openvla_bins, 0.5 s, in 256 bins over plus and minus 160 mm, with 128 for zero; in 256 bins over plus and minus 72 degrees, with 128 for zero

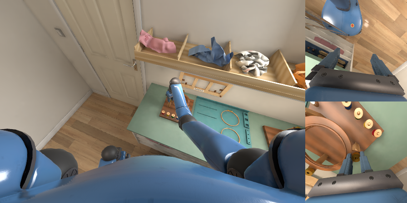R 162 -16 929, -1 55 84, -88 39 -27, 25. L -212 381 693, 0 55 84, -100 0 0, 94. Base. Camera 1735, 0 -55 -84

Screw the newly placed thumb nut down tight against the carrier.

128 128 128 127 184 213 46 128 128 128 128 128 128 255 128 128 128
